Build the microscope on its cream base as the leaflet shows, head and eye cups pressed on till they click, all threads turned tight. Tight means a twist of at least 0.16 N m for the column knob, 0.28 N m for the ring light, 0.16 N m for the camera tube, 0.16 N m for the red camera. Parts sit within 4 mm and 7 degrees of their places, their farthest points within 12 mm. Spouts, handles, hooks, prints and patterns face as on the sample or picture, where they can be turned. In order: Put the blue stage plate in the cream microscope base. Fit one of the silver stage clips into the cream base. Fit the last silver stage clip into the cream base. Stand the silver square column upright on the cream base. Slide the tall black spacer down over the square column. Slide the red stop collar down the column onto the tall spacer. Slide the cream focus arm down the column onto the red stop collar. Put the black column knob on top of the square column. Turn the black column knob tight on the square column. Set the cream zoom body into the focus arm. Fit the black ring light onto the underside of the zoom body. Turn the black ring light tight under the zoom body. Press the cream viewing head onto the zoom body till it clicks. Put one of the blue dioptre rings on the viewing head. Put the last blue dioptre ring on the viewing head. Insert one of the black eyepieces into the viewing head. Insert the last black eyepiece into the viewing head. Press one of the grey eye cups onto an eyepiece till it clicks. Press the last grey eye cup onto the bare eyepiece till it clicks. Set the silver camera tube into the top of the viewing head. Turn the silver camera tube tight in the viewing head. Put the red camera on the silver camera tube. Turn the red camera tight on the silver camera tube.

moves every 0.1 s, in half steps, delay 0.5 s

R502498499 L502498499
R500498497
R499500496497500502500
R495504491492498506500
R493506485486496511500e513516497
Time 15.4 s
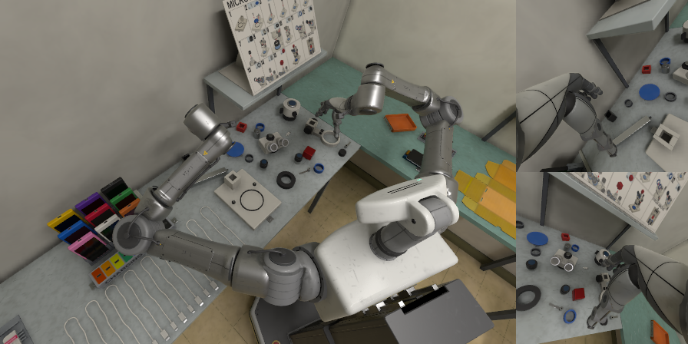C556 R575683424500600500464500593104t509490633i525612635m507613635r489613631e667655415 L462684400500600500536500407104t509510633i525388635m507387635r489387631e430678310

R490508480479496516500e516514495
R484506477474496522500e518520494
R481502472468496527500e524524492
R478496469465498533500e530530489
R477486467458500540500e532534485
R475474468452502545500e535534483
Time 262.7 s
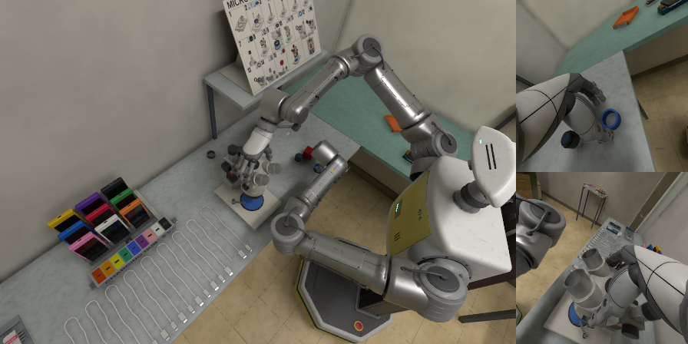C556 R510689373512599487432499427104t509490632i526615633m508614635r489614631e593625446 L585741420501600501459502409061t512487634i526410635m506411636r489457571e534693319

R505466496t500496498i499504498m499502499r500502499
R504458495i500500501m500499501
R504462495t500501500i500498502r500499500e501488492
R502474496i500497502m500499501
R502486496i500497502
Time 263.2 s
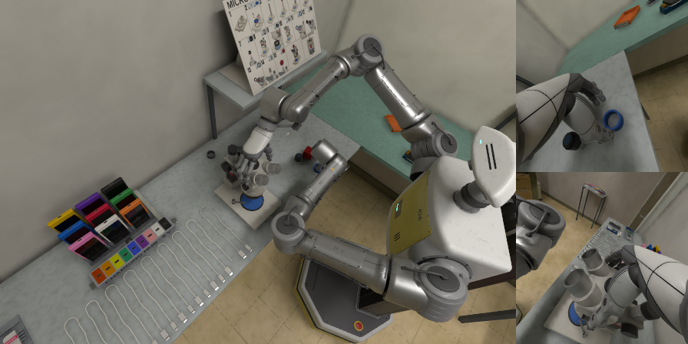C556 R510688373512599487432499427104t508487631i526619630m507618632r489618629e593625446 L585741421501600502459502409061t512487634i526410635m506411636r489457571e534693319

hold
hold
hold
hold
hold
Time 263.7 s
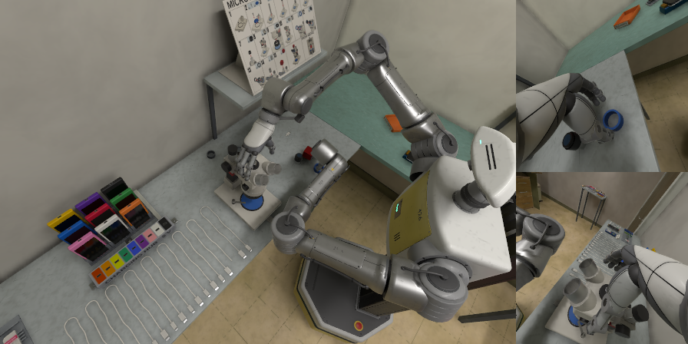C556 R511680373512599487431499427104t508483629i525622630m507620631r489620628e595621445 L585741421501600502459502409061t512487634i526410635m506411636r489457571e534693319

hold
R500500497
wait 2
R503498498 L502500496
L502506496
L500514497
L502524499
L502530499501498502500t500497500i500502500m500502500
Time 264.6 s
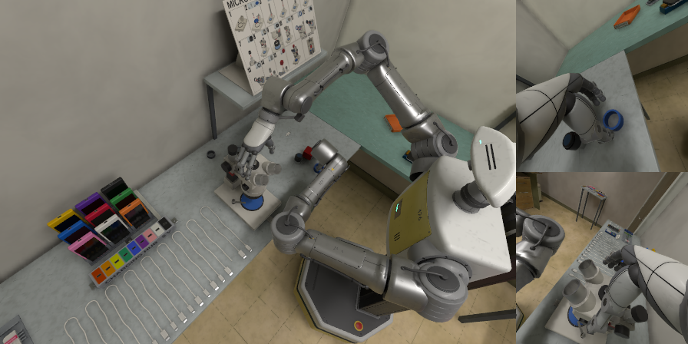C556 R510679373512599487432499427104t508484630i525619631m507620632r489619628e594621445 L585741421501600502459502409061t512487634i526410635m506411636r489457571e534693319

L502530499t501494500i500505500m500506500
L502526496t501491500i500509500m500509500
L502516496500500500500t502490500i500510500m500510500
L500506497t502490500i500511500m500511500
Lt500501500i500505500m500502500
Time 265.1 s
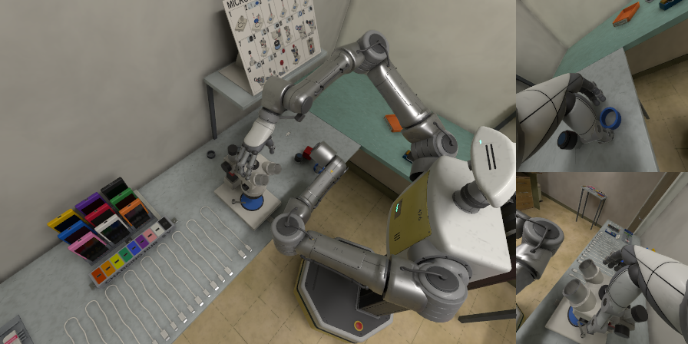C556 R511679373512599487432499427104t508484630i525619631m507620632r489619628e595621445 L585744421501600502459502409061t512487634i526410635m506411636r489457571e535696319

Lt500498499i499500500m500502499
L500502497t501489498i499502499m500504498r500500498
Lt502482496i499505498m500507497r500500497
Lt501482496i500507498m500508497r500500497
Lt501482497i500508499m500510498r500500497
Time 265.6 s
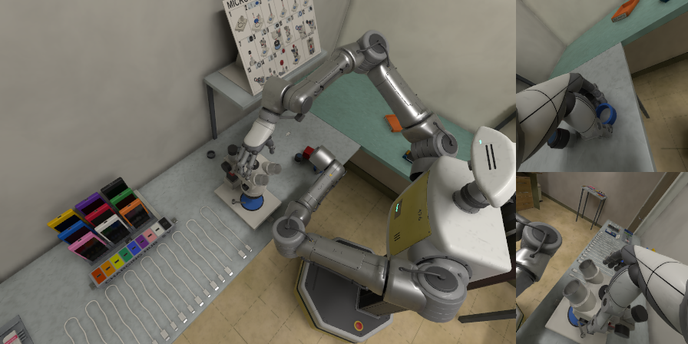C556 R511679373512599487432499427104t508484630i525619631m507620632r489619628e595621445 L585750421501600502460502408041t514479635i526422636m506421636r489457571e536700318

L502498499t501483497i499508499m500510498r500500497
Ri500499500m500499500r500499501 Lt501484497r500500497
Rt500502502i500497502m500498502r499477502 Lt501483496r500500497
Rt500505503i501495503m500495503r499442489 Lt501483496r500499497
Rt501506503i501494503m500494503r500429456 Lt501483496r500499497
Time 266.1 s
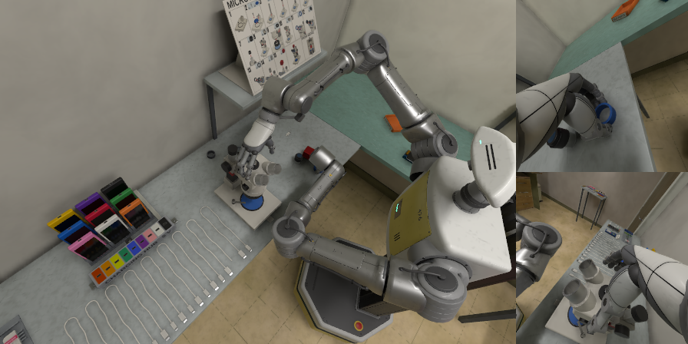C556 R511679373512599487432499427104t508484630i525619631m507620632r489619628e595621445 L585750421501600502460502408040t514477634i525422635m507421635r489456569e536700318

Rr501453447 Lt501483496r500499497
Rr501482462 Lt501483496r500499498
Rr501497486 Lt501483496
Rr501499493 Lt501483496r500498499
R502498499 Lt501483496
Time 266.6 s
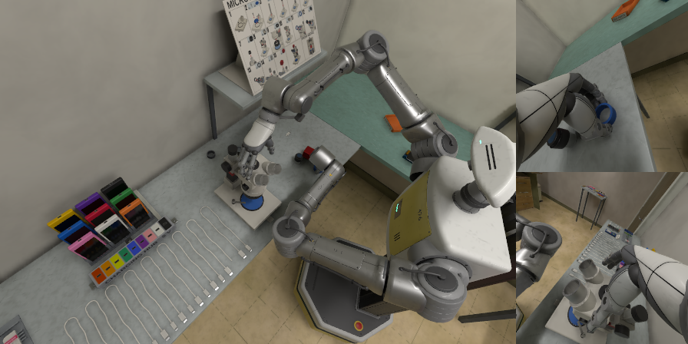C556 R511679373512599487432499427104t508486632i525616633m507616634r488576624e595621445 L585750421501600502460502408039t514477634i526422635m507421636r489456563e536700318

R498498507495502504500r500501496 L500492497t501483496
R493498523492504509500 L500484497t501483497
R493502549489506511500 L498466494500502500500t501483497
R493506572488510514500t500503501i500496501m500497501e534528547 L494448489500504503500t501483497
R498514585491516512500t501506501i500492501m500494501e546518546 L486432478501510507500t501483496
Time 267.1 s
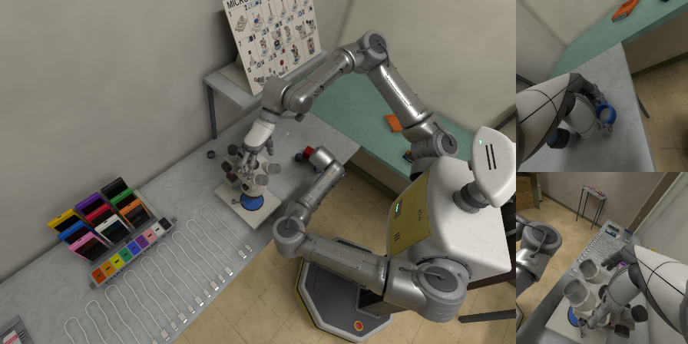C556 R511679373512599487432499427104t509490633i526613635m507613635r489543574e595621445 L585750421501600502460502408039t514477634i526422635m507421636r489454561e536700318

R509522589499520508500t501509500i500489500m500491500 L476424463499514511500t501483496
R519532589507522502500t502510500i500489500m500490500 L465420449499520516500t501483496
R526540586513524497500t502510500i500490500m500489500 L457420442501522517500t501483496
R530548581517524492500t502510500i500490500m500489500e538488516 L450424440500524520500t501483497
R533552575518524491500t502510500i500495500m500489500e530486509 L449426441502526522500t501483497
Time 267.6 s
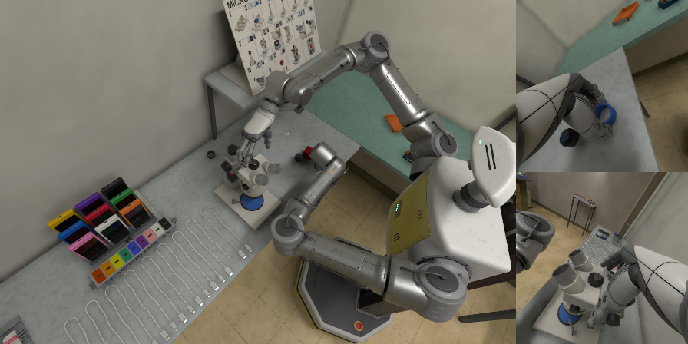C556 R508680385501598479428486432103t509491633i526610635m507611635r489544571e600625453 L584742420499600502458502409040t514477634i525422635m507421636r489453560e534695318

R534558573518522491500t501504500i500496500m500495500e526490508 L448426439502526522500t501483497
R534562570518522491500t500499500i500499500m500500499 L448426439503526523500t501483496
R530568565515524493500t500508500i500494500m500496499r500500499 L449424441503526523500t501483496
R525574562512524496500t500501500i500499500m500498500r500500501 L452422441504524522500t501483496
R517580560508522504500t500505500i500497500m500497500r500499500 L457418442505524519500t501483496
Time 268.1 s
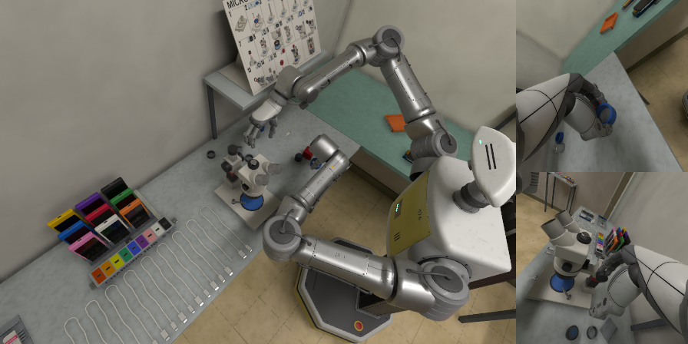C556 R514691410499599487415492448070t511507634i526592635m507595636r489544571e614625462 L572721407484599505442495419040t514477634i525422635m507421636r489453560e525676308

R507580561504522512500t500498500i500502500m500501501r500500501 L459418441505524519500t501483496
R497576561499524516500i500501500m500501500 L458420439506524521500t501483497
R489570564498528520500 L455422439509522521500t501483497
R484560571498530520500 L450432435512524521500t501483497e508468415
R483552579497532515500 L444442435513524523500t501483496e510482411
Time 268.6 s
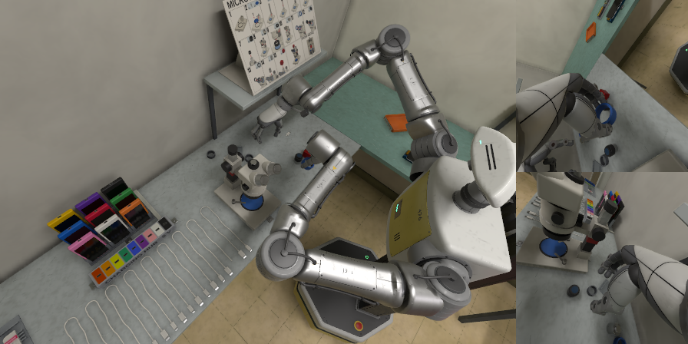C556 R521710429503600500405503468059t512513634i526588635m507589635r489543571e621625465 L558701392466593516427484434039t514477634i526422635m507421636r489453560e521658291

R486540582499534508500 L440456436513524523500t501483496
R488534585500538503500 L436470438514522522500t501483496
R491528586499538498500 L441484450513518520500t501483496
R495524585498536494500 L451498467509512515500t501483497
R500520581498534491500e477500493 L469504486506508508500t501483497
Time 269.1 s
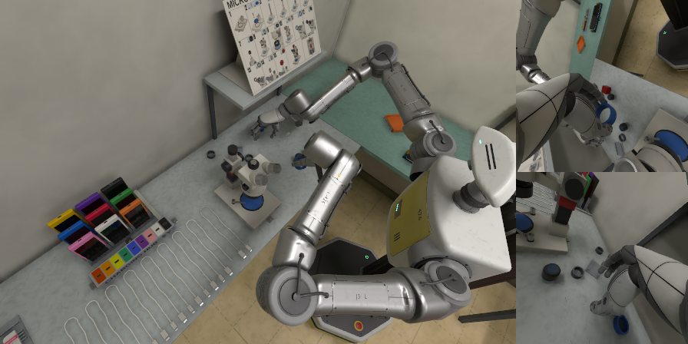C556 R519729448489599500401489492061t512512634i526589635m507590635r489543572e627645474 L545681377454583533418474450040t514477634i525422635m507421636r489453560e521646270

R502518574499530488500 L483506498504504505500t501483497
R502510554500522490500 L494504499t501483496
R502504532501516494500 Lt501483496
R501498514 L502498496t501483496
R502496503 Lt501483496
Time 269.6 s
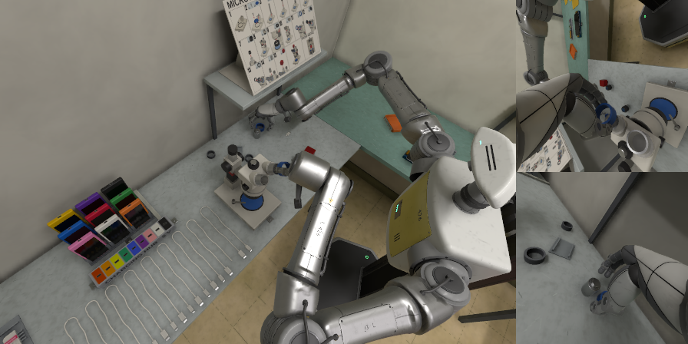C556 R516738471491600501404491526061t512512634i526589635m507590635r489543572e627655476 L530675365448570550415465460040t514477634i525422635m507421636r489453560e524649250

Lt500483497
R500498497500500500500 Lt500483497
Lt500483497
Lt500483496i500507499
Lt500483496
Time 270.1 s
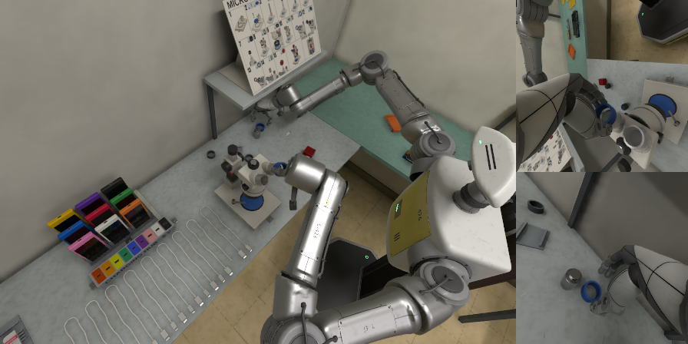C556 R517741482497600501408497540061t512512634i526589635m507590635r489543572e624654475 L528676365448568551415464461039t514477634i525422635m507421636r489453560e524651248

Lt500483496
Lt500483496
R502496499 Lt500483496
Lt500483497
Lt501483497
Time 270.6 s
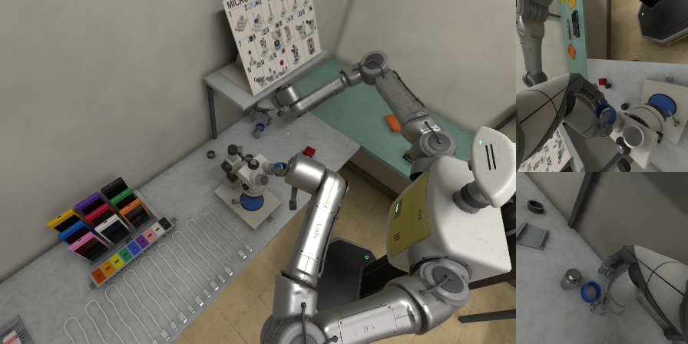C556 R517741482498600501408497540061t512512634i526589635m507590635r489543572e623654475 L528676365448568551415464461040t514477634i526422635m507421636r489453560e524651248

Lt501483497
Lt501483496
Lt501483496
Lt501483496
Lt501483496
Lt501483496
Lt501483496
Lt501483497
Lt501483497
L500498497499500498500t501483497
L500496500495500494500t501483496
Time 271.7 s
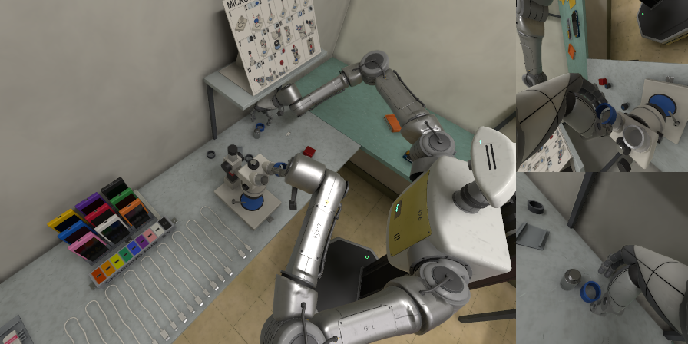C556 R517741482497600501408497540061t512512634i526589635m507590635r489543572e623654475 L528676365448568551415464461039t514477634i526422635m507421636r489453560e524651248

L495496504491500489500t501483496
L495496506487500487500t501483496
L494496505487500487500t501483496i499508498
L495498504491500489500t501483496
L498502501t501483497
L500504497502500503500t501483497
L504506495507500509500t501483497
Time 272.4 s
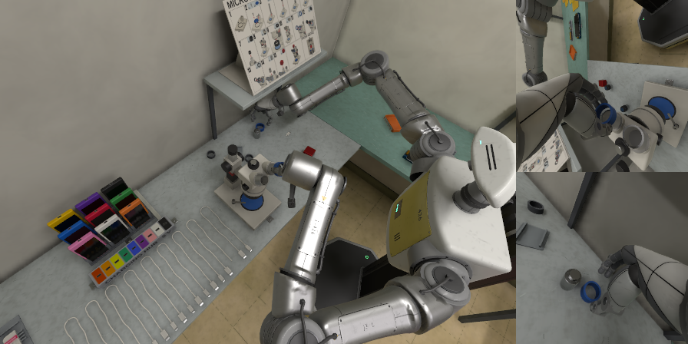C556 R517741482497600501408497540061t512512634i526589635m507590635r489543572e623654475 L528676366451572548414467462039t514477634i526422635m507421636r489453560e524650251

L505506494513500513500t501483496i499507499
L504506495513500513500t501483496
L500506497511500511500t501483496
L499504498506500508500t501483497
L500502500t501483497
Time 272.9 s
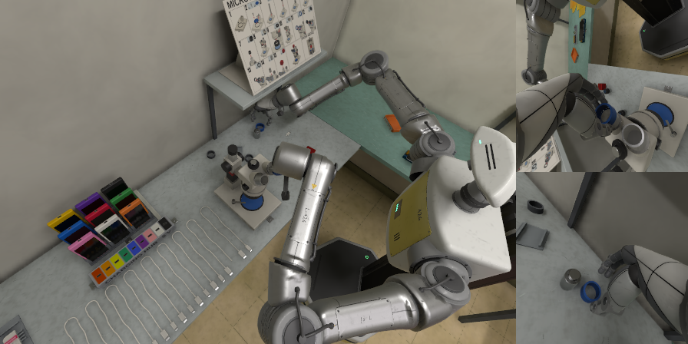C556 R517741482498600501408497540061t512512634i526589635m507590635r489543572e623654475 L526677367456578544412471464039t514478634i526423635m507421636r489453560e523650255

L500500500t502483496
Lt502483496
Lt502483496
Lt502483497
Lt502483497
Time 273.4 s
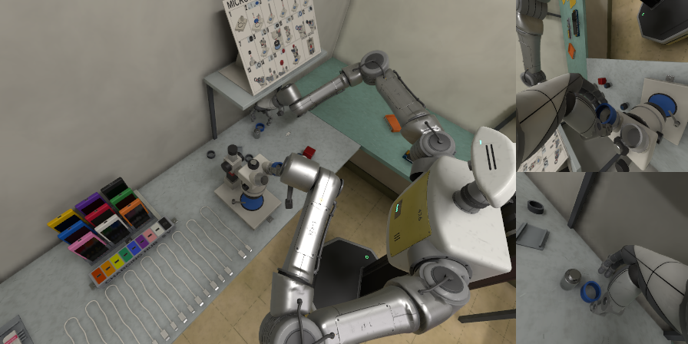C556 R517741482497600501408497540061t512512634i526589635m507590635r489543572e623654475 L526678367448569551415465461039t514477634i526422635m507421636r489453560e523653250

L500500497t502483497
L500502500t502483496
L497504502t502483496
L494508505
L492510506
L494510505e498504507
L495508504
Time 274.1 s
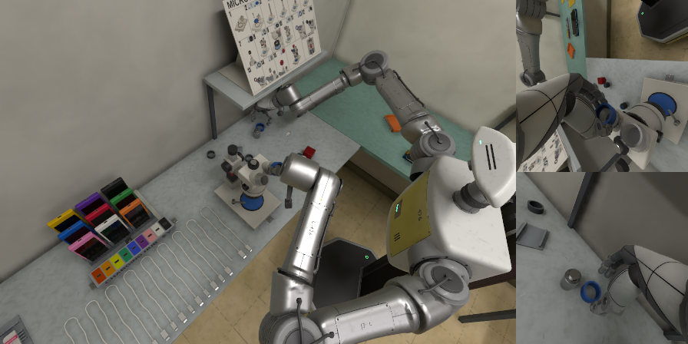C556 R517741482497600501408497540061t512512634i526589635m507590635r489543572e623654475 L526679367448569551415465461039t514477634i526422635m507421636r489453560e523653250

L497504502
L498504501
L498502501
L499500498
hold
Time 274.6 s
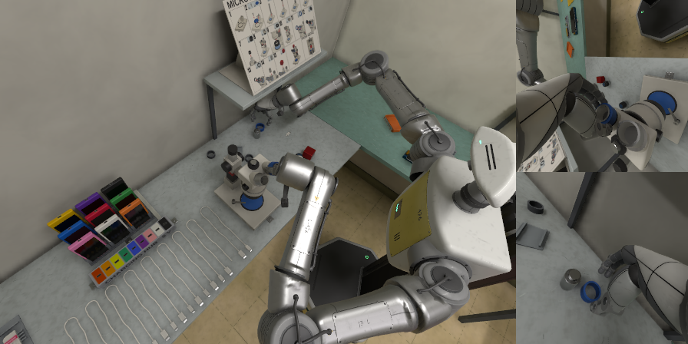C556 R517741482497600501408497540061t512512634i526589635m507590635r489543572e623654475 L524681369448569551415465461039t514477634i526422635m507421636r489453560e523654252

hold
hold
R500506497 Lt501491499i499504500m500505499
R500514497 L500498497t500501500i500501500m500501500
R500524497 Li500499500m500499500
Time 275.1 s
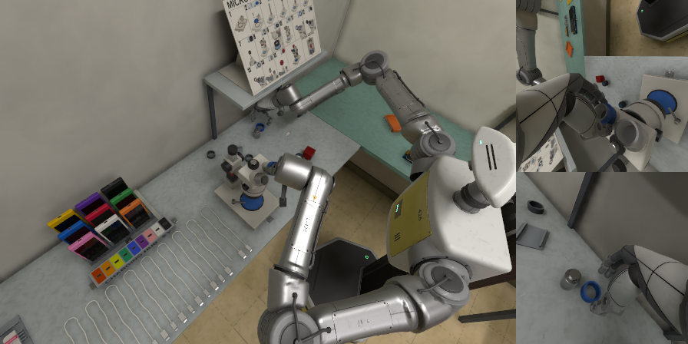C556 R517741482497600501408497540061t512512634i526589635m507590635r489543572e623654475 L523682370448569551415465461039t514477634i526422635m507421636r489453560e523655253

R500530497t500502500i500498500m500498500 L502498499
R502530499t501505500i500495500m500495500 L506494495t500500499i500499500m500499500
R502524499t501509500i500492500m500492500 L513486487t500501500i500499500m500499500
R500514497t502510500i500490500m500490500 L520474480t499504500i500495500m500495500
R502506496t502511500i500489500m500489500 L526470475t499507501i500492500m500492500r500502505
Rt500501500i500499500m500499500r500500499 L521474478t499505500m500494499
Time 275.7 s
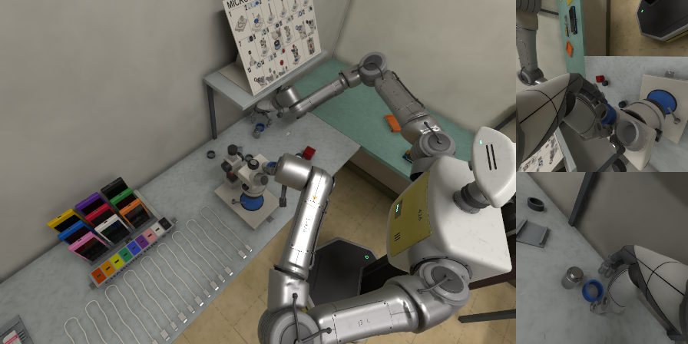C556 R517744482498600501408498540061t512512634i526589635m507590635r489543572e623656475 L523682370448569551415465461042t514479634i526422636m507421636r489453560e523655252

Rt500507499i499497499m500499499r500500498 L516482485i499496500r500501506
Rt501514497i499495498m500496498r500500497 L508490491r500501506
Rt501516496i499492498m500494498r500500497 Lr500501505
Rt501516496i499490498m500492498r500500497 Lr500501504
Rt501515497r500500497 L502498499
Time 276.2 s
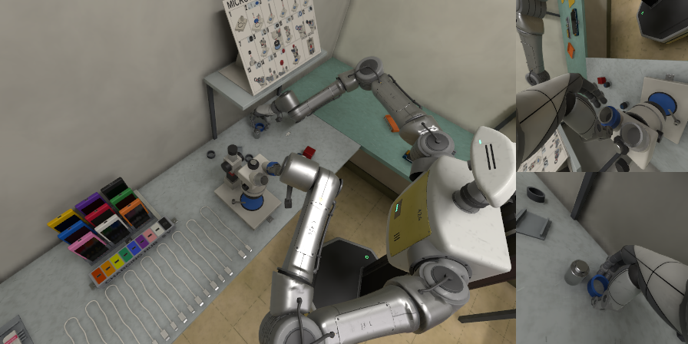C556 R516750482498600501408497540041t514522634i526579636m507579635r489543572e622661475 L526678367448569551415465461051t513483634i526416636m507415636r489454561e524652250

Rt501515497m500492498r500500497 Lt500498500i500502500m500501500
R502492499t501515497r500500497 L501500492498496497500i500501500
R503484498t501516497r500501497 L499502483495492494500t500492500i500503500m500503500r500500499
R506468495503500500500t501516497r500501497 L498506471491486489500t500498500r500501500
R511452491505498504500t501516497r500501497 L495512461489478486500t500496500i500503500
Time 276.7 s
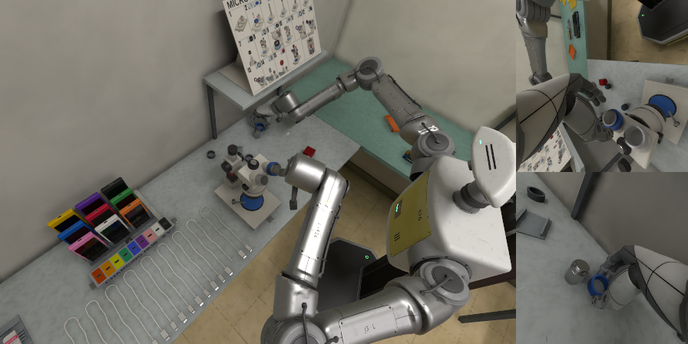C556 R517750482498600501408497540039t514524634i526579635m507579635r489544568e622661475 L528675365448569551415465461057t513486634i525413636m507412635r489456570e524650248

R521444481512496509500t501516497 L491520456486474483500t500502500i500501500r500500501
R531442468517496512500t501516497r500501498e541484511 L484528454487472480500
R535446450524496514500t501516497e541492511 L477540454490470480500i500499500
R528448432526494518500t501516497r500502499e532500508 L470548452494468482500
R516450416526494518500t501516497e507504502 L462556454498466484500
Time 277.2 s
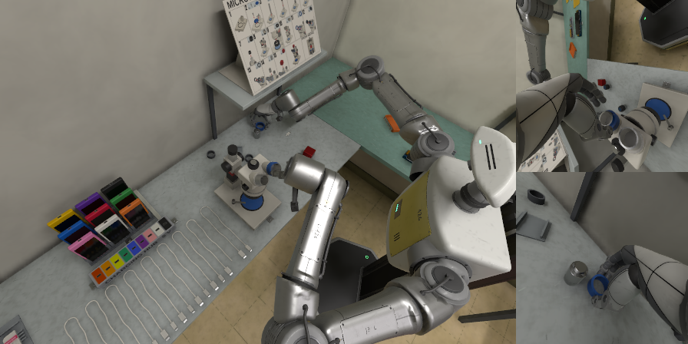C556 R517747482497600501408497540039t514523634i526579635m507578635r489544563e623659475 L528677362449573545416467457050t513481634i525415636m507415635r489456571e525649247

R503450406525494513500t500516497e478500494 L456564456501466484500
R492452402520496510500t500516497e455496487 L454566460503466488500
R485454403516496505500t500516497e444494483 L452566461504464489500
R479452405512496503500t500517497e434492478 L456558463505464491500
R477448406511498501500t500517497e428486473 L459552466505464494500
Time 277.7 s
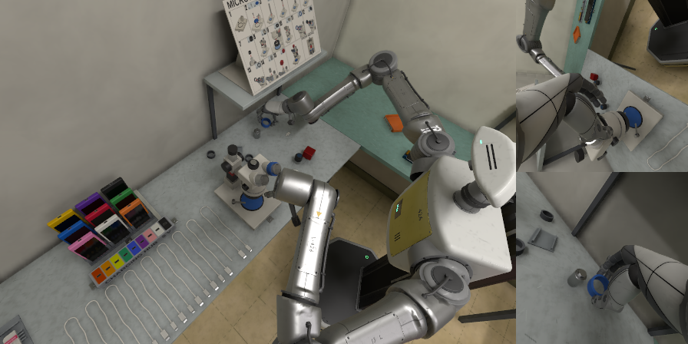C556 R523733472485597519408479534039t514523634i526579635m507578635r489546560e634655478 L523686349453585524425476438051t513482634i525416636m507415635r489457572e528651239

R476446407508498501500t500517496e426478467 L463546468505464494500
R477444409507498499500t500517496e429474464 L465544469505464494500
R481440414507496499500t500517496e434472460 L465542469505464494500
R482436415506496498500t500516496e437468458 L465540469508464494500
R486434417504498499500t500516496e442462454 L467544467509464495500
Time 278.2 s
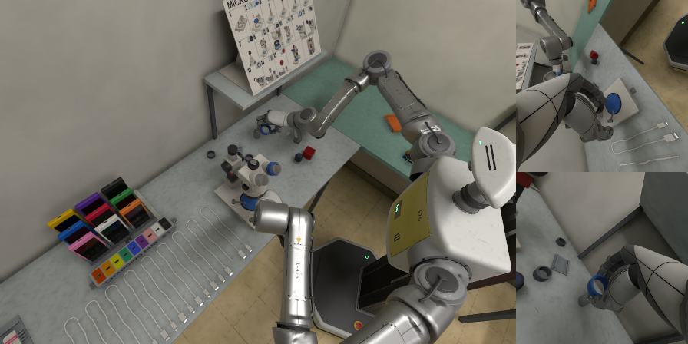C556 R520720448476591535410466526039t514523634i526579635m507578635r489547560e624654475 L510704338459591511447487416051t513483634i525415636m507415635r489457572e532660228

R490432419504498499500t500516496e448458452 L466546466508464497500
R493428419503496498500t500516497e454460454 L465546469509466498500
R495426422503494498500t500516497e460454452 L468544475509470498500
R502428425503494500500t500516497e467454455 L477536480506478501500
R508426425503494500500t500517497e472454454 L486522488504484502500
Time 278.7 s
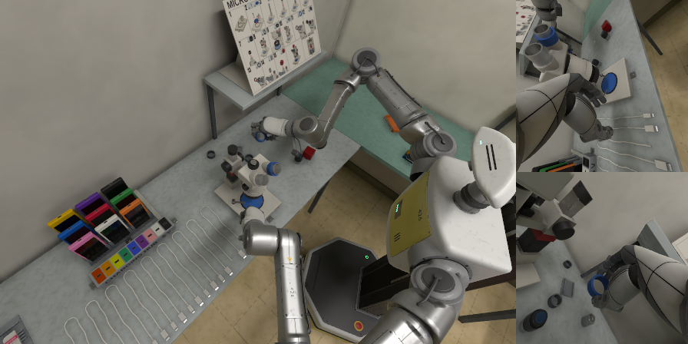C556 R514704425475588541409464521039t514523634i526579635m507578635r489547560e606647465 L500717330464593503478494403051t513483634i525415636m507415635r489457572e536666221

R512428425504492502500t500517497e476454453 L495510494
R515432422505490504500t500517497
R522438417506488505500t500517496
R525448412509486508500t500517496
R526468409511484511500t500517496i499491499e468472439
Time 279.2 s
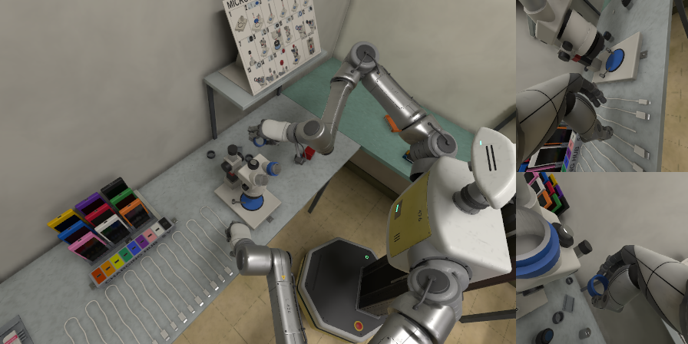C556 R512685403474587543408465516039t514523634i526579635m507578635r489547560e595634453 L490729322466594499507502400051t513483634i525415636m507415635r489457572e540675216

R525488405515482513500t500516496m500493499e461480434
R520510406517482515500t500516496e453498427
R517530411515482516500t500516496e449512425
R507540431512486516500t500516496
R500540454510490513500t500516496
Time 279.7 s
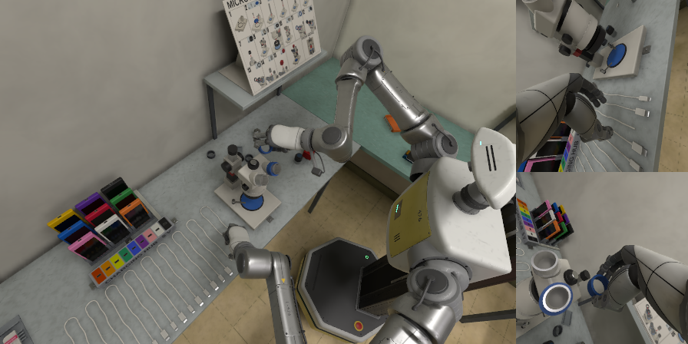C556 R516668381466583545408460505039t514523634i526579635m507578635r489547560e589623440 L489730321466594499510503401051t513483634i525415636m507415635r489457572e540677215

R497530480506494508500t500516497
R499518496502496503500t500516497
Rt500516497
Rt500517496
R503498500t500517496
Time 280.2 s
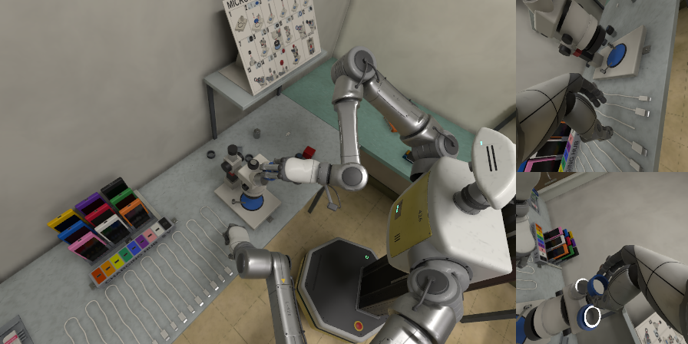C556 R519671357448570549416449485039t514523634i526579636m507578635r489547560e577622421 L489730321466594499510503401051t513483634i525415636m507415635r489457572e540677215

Rt500517496
Rt500516496
Rt500516497
R504498505t500516497 L502498503
R505498506t500516497 L504496505
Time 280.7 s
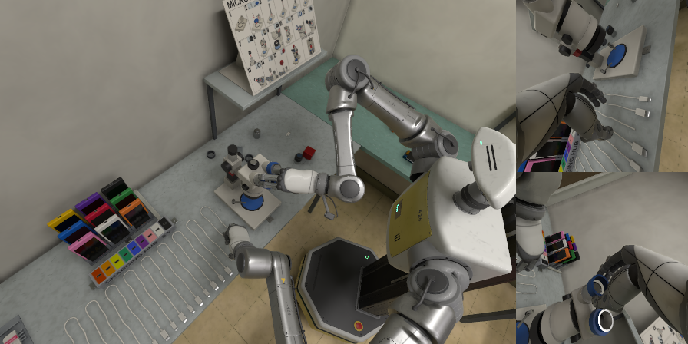C556 R518676354444567549418446480039t514523634i526579636m507578635r489547560e574625418 L490730321466594499510503401051t513483634i525415636m507415635r489457572e540677215

Rt500516496 L504496505
Rt500517496 L502498503
Rt500516496
Rt499516497
Rt499516497
